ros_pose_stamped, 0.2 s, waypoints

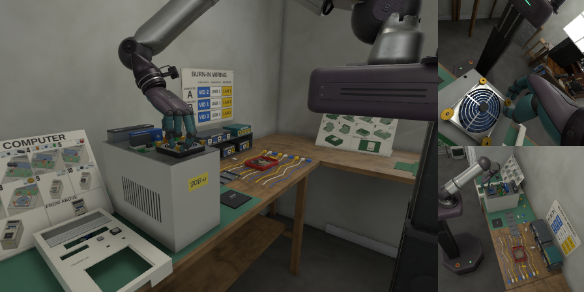R 409 253 277, 1 1 -100, -99 -15 -1, 22, tips 15 28 125, 24 65 125, 7 66 125, -10 40 66, -21 39 60. Base. Camera -26 614 422, 63 -73 -26, -76 -65 0
pose: {position: {x: 0.4087, y: 0.2535, z: 0.2766}, orientation: {x: -0.758, y: 0.653, z: -0.001, w: 0.009}}
gripper: {position: 0.0225}
thumb: {thumb_x: 0.0148, thumb_y: 0.0279, thumb_z: 0.1246}
index: {index_x: 0.0240, index_y: 0.0651, index_z: 0.1252}
middle: {middle_x: 0.0067, middle_y: 0.0656, middle_z: 0.1249}
ring: {ring_x: -0.0098, ring_y: 0.0402, ring_z: 0.0658}
little: {little_x: -0.0214, little_y: 0.0386, little_z: 0.0597}
base: {forward: 0.0000, left: 0.0000, turn_left: 0.000}

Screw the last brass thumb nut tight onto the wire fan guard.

pose: {position: {x: 0.4103, y: 0.2553, z: 0.2738}, orientation: {x: -0.905, y: 0.426, z: -0.003, w: -0.001}}
thumb: {thumb_x: 0.0147, thumb_y: 0.0280, thumb_z: 0.1246}
index: {index_x: 0.0240, index_y: 0.0659, index_z: 0.1249}
ring: {ring_x: -0.0099, ring_y: 0.0401, ring_z: 0.0653}
little: {little_x: -0.0212, little_y: 0.0385, little_z: 0.0598}
base: {forward: -0.0001, left: 0.0000, turn_left: 0.000}
